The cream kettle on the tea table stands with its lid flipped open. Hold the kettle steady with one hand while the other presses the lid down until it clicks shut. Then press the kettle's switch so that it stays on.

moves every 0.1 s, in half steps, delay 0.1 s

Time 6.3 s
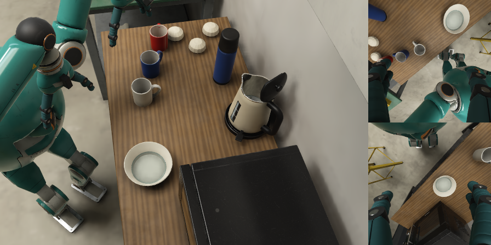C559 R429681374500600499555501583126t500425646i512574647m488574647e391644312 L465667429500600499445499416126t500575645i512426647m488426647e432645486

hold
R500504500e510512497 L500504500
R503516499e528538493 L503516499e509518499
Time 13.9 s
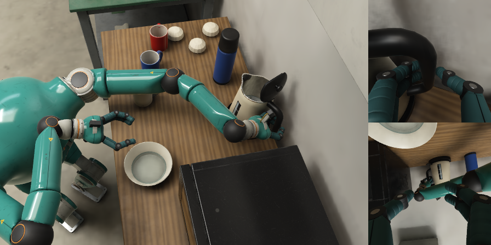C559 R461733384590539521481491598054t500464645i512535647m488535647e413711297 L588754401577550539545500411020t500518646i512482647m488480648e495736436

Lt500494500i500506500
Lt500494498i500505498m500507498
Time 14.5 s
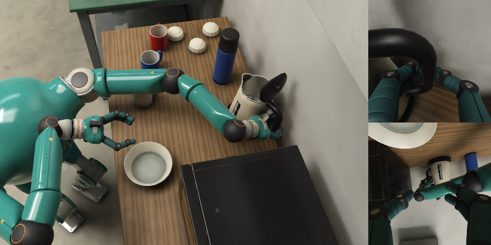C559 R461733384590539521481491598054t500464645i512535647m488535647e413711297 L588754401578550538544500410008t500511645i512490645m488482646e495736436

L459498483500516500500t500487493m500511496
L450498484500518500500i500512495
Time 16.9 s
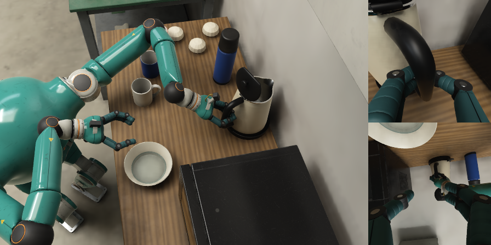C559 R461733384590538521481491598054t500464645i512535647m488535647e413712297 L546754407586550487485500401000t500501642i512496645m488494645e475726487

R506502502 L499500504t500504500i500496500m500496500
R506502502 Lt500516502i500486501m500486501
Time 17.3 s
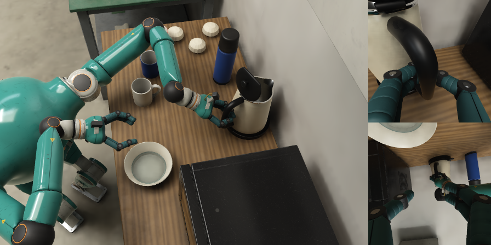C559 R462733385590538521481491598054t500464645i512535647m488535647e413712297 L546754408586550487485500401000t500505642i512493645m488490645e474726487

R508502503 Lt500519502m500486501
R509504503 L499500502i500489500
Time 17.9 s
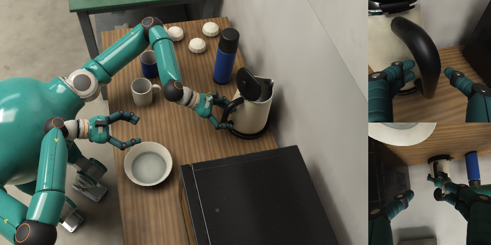C559 R466734386590537522480491598054t500464645i512535647m488535647e414714297 L545754409586550488486500401051t500535646i512466646m488466647e474725488

R526508509499498497500 L471492504
R536510513499498496500 L461484507
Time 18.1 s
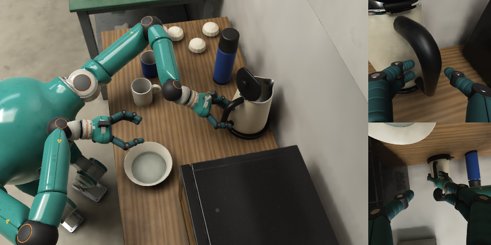C559 R468735386591536522479492597054t500464645i512535647m488535647e415715298 L544754409586550487486500401052t500535646i512466646m488466647e473725489

R552514516500496494500 L453472507503500499500
R565518519501494492500e517528512 L453456507506500496500t500495500i500504500m500505500
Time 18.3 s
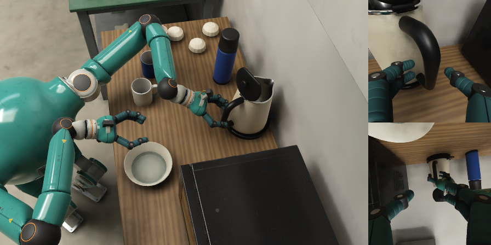C559 R471736388591535523479492597054t500464645i512535647m488535647e416716299 L540752410586550488486500401052t500535646i512466646m488466647e471724490

R579522524499494491500e520530516 L466434505509500493500i500505500
R586524527500492489500e522536523 L481416506512498490500t500494500m500505500
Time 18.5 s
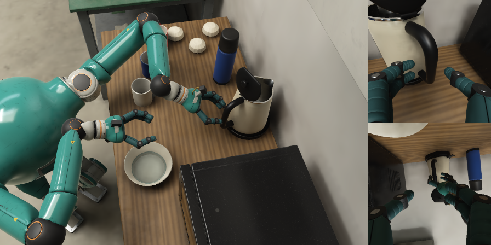C559 R478738390591532525476493597054t500464645i512535647m488535647e418720300 L534747411586549488486502401050t500534646i512467646m488467647e470723491

R592526529500492489500e525540526 L490412511517498489500t500494500i500505500m500506500
R592526527500492489500e523538530 L493412514519498488500t500494500i500505500m500506500
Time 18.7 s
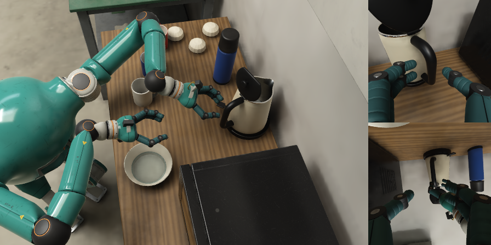C559 R488740393592529527474494596054t500464645i512535647m488535647e421723302 L532738411588546491486507401043t500530646i512470646m488470647e470722490

R590526528498492489500e522536533 L494412521522498485500t500494500i500505500m500506500
R588524527500492487500e521538535 L497412527524498481500t500494500i500505500m500506500
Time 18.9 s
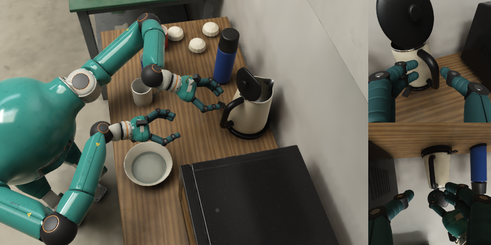C559 R498743396592526529471495596054t500464645i512535647m488535647e423727306 L531729413590542494487515402036t500526646i512473646m488474647e472723489

R580524526500492489500 L499422525521498482500t500494500i500505500m500506500
R571522521499494491500 L501436522518498485500t500494500i500505500m500506500
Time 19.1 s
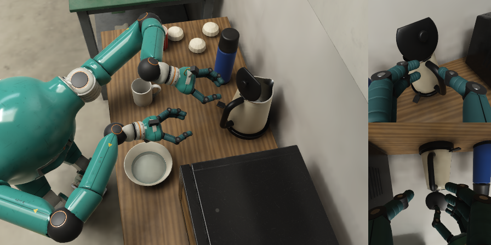C559 R507745399592522532468497595054t500464645i512535647m488535647e426731310 L531719416593536498489524403029t500523646i512476646m488477647e472721488

R556514516500496494500 L500448517515500488500t500494500i500505500m500506500
R540510514499496496500 L497462514512500491500t500494500i500505500m500506500
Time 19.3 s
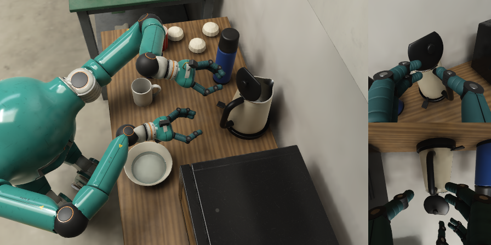C559 R515748401592519534466499594054t500464645i512535647m488535647e428734314 L532712418595531501491531405022t500519646i512479646m488481647e473721487

R523504508 L499478508506498494500t500494500i500505500m500506500
R508502501501500498500 Lt500494500i500505500m500506500
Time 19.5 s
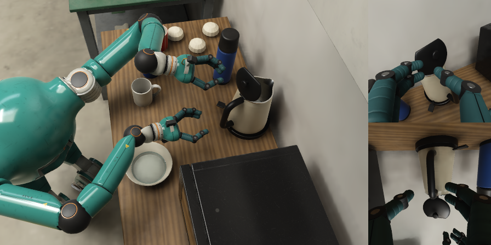C559 R519749403592518535465500594054t500464645i512535647m488535647e429736316 L531707420596528502492536407015t500515646i512482646m488484647e473721487

Lt500494500i500505500m500506500
Lt500494499i500505500m500506499
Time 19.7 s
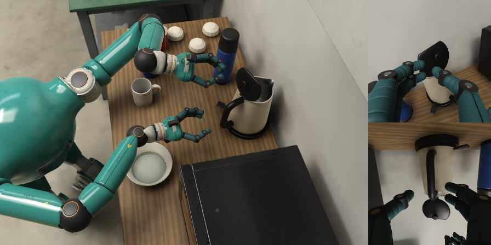C559 R521749403592517535465500594054t500464645i512535647m488535647e429737317 L531706420596526503493537407008t500512646i512484646m488488647e473721487

Li500505500m500506499
Lt500497500i500505500
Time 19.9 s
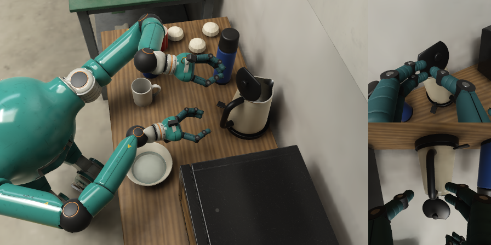C559 R520749403592517535465500594054t500464645i512535647m488535647e429737317 L531706420596526503493537407001t500508646i512487647m488491647e473721487

R509502505 L503500499i500505500m500503500
R527506514 L508502501i500505500
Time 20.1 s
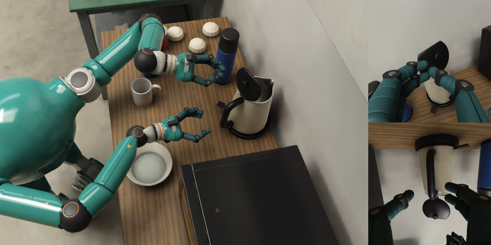C559 R520749403592517535465500594054t500464645i512535647m488535647e429737317 L531706420596526503493537407000t500506645i512490647m488494646e473721487

R547510523t500505500i500495500m500495500 L515504501t500497499i500502499m500502499
R564512529 L517504500t500489494i500507496m500509496
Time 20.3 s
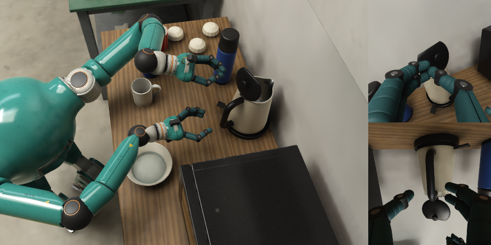C559 R523750405592517535465500594054t500464645i512535647m488535647e430737320 L532706420596526503493537407000t500506646i512493647m488495647e473721487

R566512528t500505500i500495500m500495500 L519504500498502499500t500482490i500513494m500514493
R560510523t500505500i500495500m500495500 L521506501t500485492i500511495m500512494
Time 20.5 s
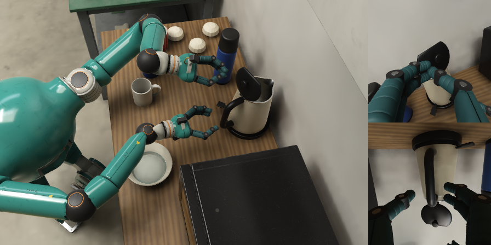C559 R528751407592517535465500594050t500466646i512533647m488533647e431739326 L533707420596526504494537407000t500505645i512494646m488495646e473721487

R546506519t500505500i500495500m500495500 L521506501t500493496i500505498m500507497
R532504511t500505500i500495500m500495500 L520506499t500500501i500499501m500501500
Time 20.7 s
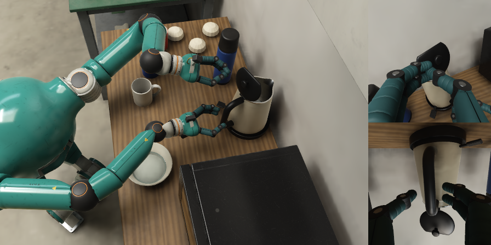C559 R536752410592517535465500594043t500469646i512529647m488529647e432739334 L536707420596526503493536407000t500502644i512496645m488497646e473721487

R519502507t500505500i500495500m500495500 L521506501t500501500i500498501
Rt500505500i500495500m500495500 L521506501m500501499
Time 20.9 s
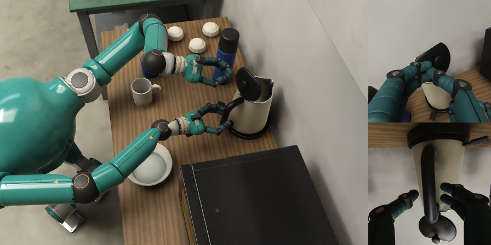C559 R540753412592518535465500594036t500473646i512526647m488526647e432740339 L538708420596526503493536407000t500503645i512495646m488497646e473722487

R502500501t500505500i500495500m500495500 L519504500t500500499m500501500
R501500498t500505500i500495500m500495500 L517504500t500499499i500501499m500501499
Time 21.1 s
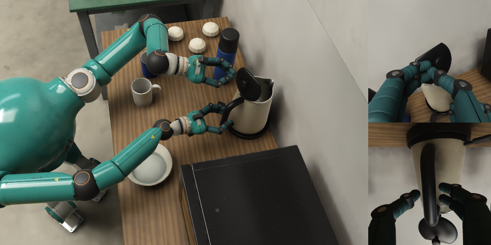C559 R541753412592517535464500593031t500476646i512523647m488523647e432740340 L541709420596526503493536407000t500504645i512494646m488496646e473722487

Rt500505500i500495500m500495500 L515504501
Rt500505500i500495500m500495500 L510502501i500501500
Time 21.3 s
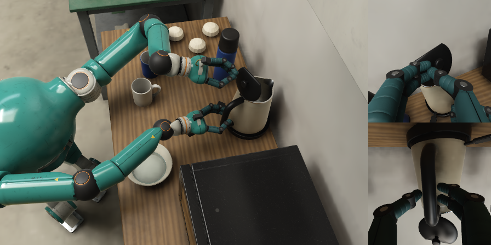C559 R541753412592517535465500594025t500479646i512520647m488520647e432740340 L543709420596526503493536407000t500504645i512495646m488496646e473722487

R500500500t500505500i500495500m500495500 L506500500
Rt500500499i500499500m500495500
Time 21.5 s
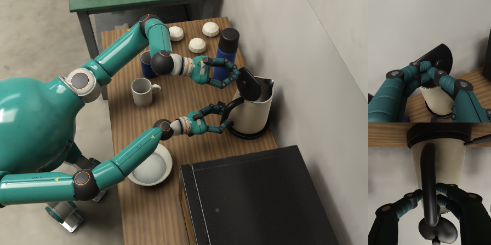C559 R541753412592517535465500594019t500481646i512518647m488517647e432740340 L544709420596526503493536407000t500504644i512495646m488496646e473722487

Rt500506498i500495498m500496498
Rt500517493i500487495m500488495
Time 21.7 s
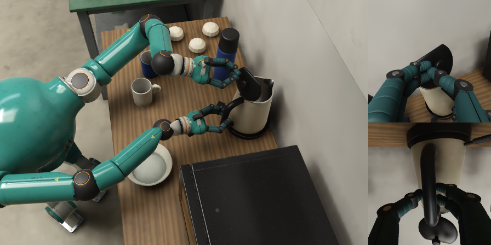C559 R541753412592517535465500594018t500481646i512517647m488516647e432740340 L544709420596526503493536407000t500504644i512495646m488496646e473722487

Rt500527487i500479491m500481491
Rt500528485i500477490m500478490 L509502505
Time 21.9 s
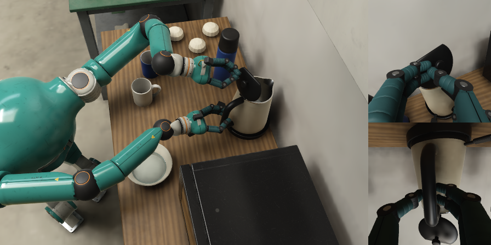C559 R541753412592517535465500594015t500484645i512516647m488515646e432740340 L544709420596526503493536407000t500504644i512495646m488496646e473722487

Ri500476489m500478490 L524504515497500501500
L534504523494500506500m500502500
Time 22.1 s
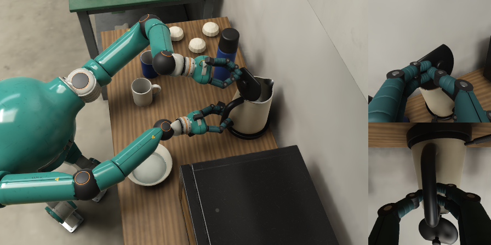C559 R541753412592517535465500594013t500485645i512516646m488514646e432740341 L546710421596526502493536407000t500504644i512495646m488496646e473722487

L536502524491500514500
L539504522488500521500
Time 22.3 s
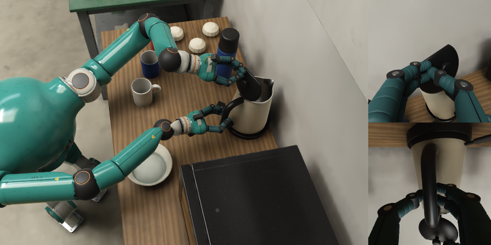C559 R541753412592517535465500594013t500485645i512516646m488514646e432740341 L550710424596530502492533406000t500504644i512495646m488496646e472722488

L541510523484502526500t500498499
L540520525482502527500
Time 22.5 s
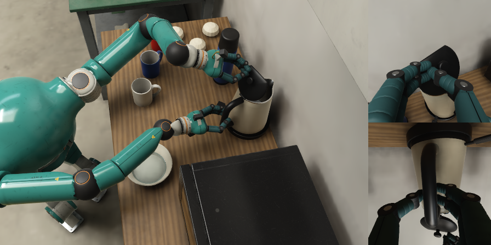C559 R541753412592517535465500594013t500485645i512516646m488514646e432740341 L554711426592538500489527404000t500504644i512495646m488496646e472722488

L537528526482500527500
L533534520482500527500
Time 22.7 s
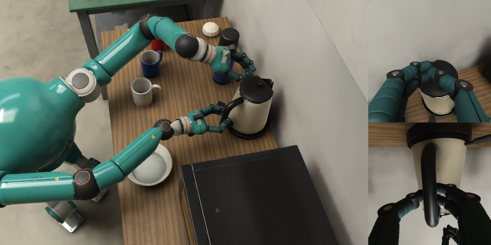C559 R541753412592518535465500594013t500485645i512516646m488514646e432740341 L558714429588547497486519403000t500504644i512495646m488496646e473722487

L526538518482500527500
L519536513484500526500e501498496
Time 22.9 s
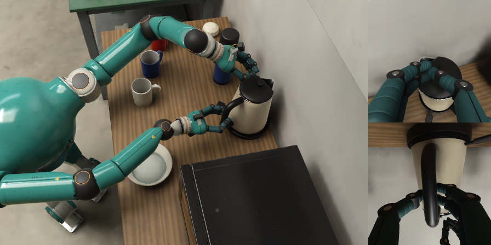C559 R541753412592518535465500594013t500485644i512516646m488514646e432740341 L562718431583556494485511402000t500504644i512495646m488496646e474722487

L511532510486500522500
L507524505490500516500
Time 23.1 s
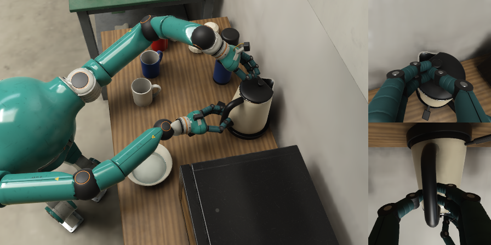C559 R541753412592518535465500594013t500485644i512516646m488514646e432740341 L564722432577563490484504401000t500504644i512495646m488496646e474722486

L503524503
L500518500499500502500
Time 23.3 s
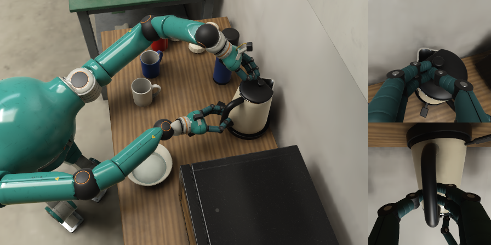C559 R541753412592518535465500594013t500485644i512516646m488514646e432740341 L564724433574566489484501401000t500504644i512495646m488496646e474722486

Lm500502499
hold
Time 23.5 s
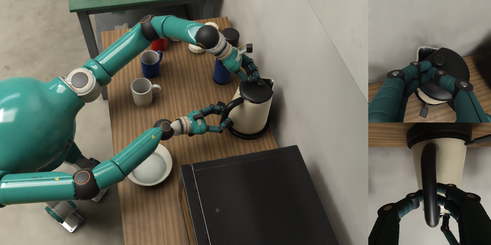C559 R541753412592518535465500594013t500485644i512516646m488514646e432740341 L564726433574567488484500401000t500504644i512495646m488496646e474722487

hold
L500506500
Rt500520491i500482493m500483493 L498506499
Rt500507497i500494498m500494498 L494496498m500501500
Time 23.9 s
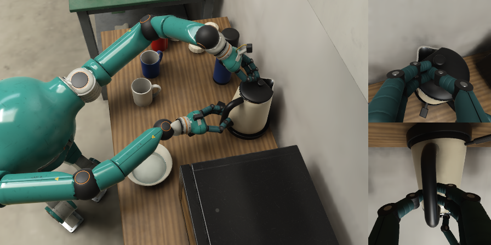C559 R541753412592517535465500594013t500485644i512516646m488514646e432740341 L564726433574566488484500401000t500504644i512495646m488497646e474722487

Rt500499500i500501500m500501500 L488486498
Rt500498500i500502500m500502500 L480472497
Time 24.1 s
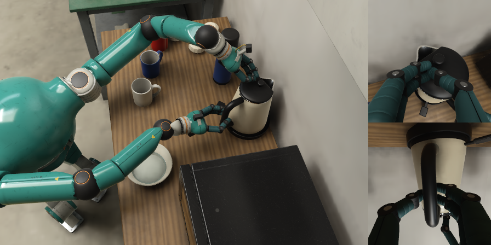C559 R541753412592517535465500594015t500484645i512516647m488515647e432740341 L563726433573567488484500401000t500504644i512495646m488496646e474722487

Rt500497500i500503500m500503500 L468464495
R496500499t500497500i500503500m500503500 L458474487
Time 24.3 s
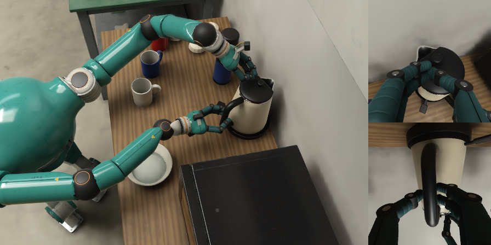C559 R541753412592517535465500594018t500482645i512518647m488517647e432740340 L561722433574567488484500401000t500504644i512495646m488496646e474722487

Rt500487500i500511500m500512500 L452488481499502497500m500502499
R492498497t500483500i500516500m500517500 L448502479
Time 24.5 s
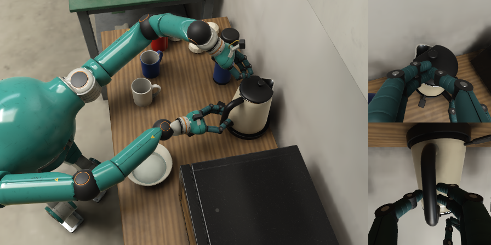C559 R541753412592517535465500594023t500480645i512520647m488519647e432740340 L556720431574567488484500401000t500504644i512495646m488496646e473721487

R483496494 L448508479501502498500
R462494487t500493500e500490453 L449512477501502498500
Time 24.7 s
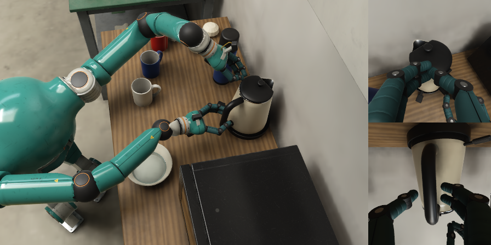C559 R540753412592517535465500594045t500468645i512530647m488530647e432740339 L550721429574566487483500401000t500504644i512495646m488496646e471721489

R444492478e496490433 L451516476499502497500
R427486472e489488418 L453522477499502497500
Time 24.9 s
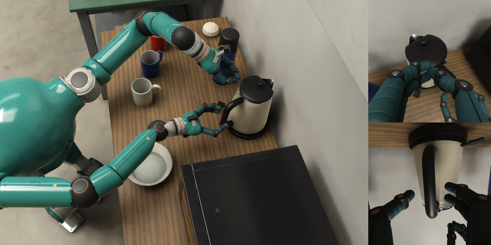C559 R535752410592517535465500594053t500465645i512535647m488534647e432739334 L545722426575565487482500402000t500504644i512495646m488496646e469721491

R418482468t500496501i500504500m500504500e487486419 L459530479
R414476467t500487501i500512500m500512500e483482424 L468540482499502497500
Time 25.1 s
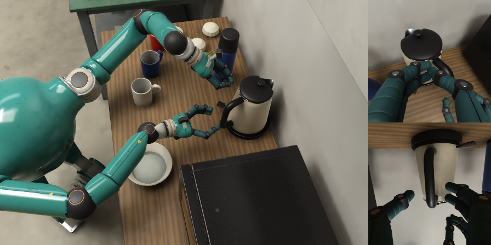C559 R527750407592517535465500594054t500464645i512535647m488535647e431738326 L540724424576564486482500402000t500504644i512495646m488496646e467721492

R413474469t500480500i500520500m500520500e479474433 L476548485499504497500
R413474469499500502500t500477500i500525500m500525500e476472436 L485552488499504497500
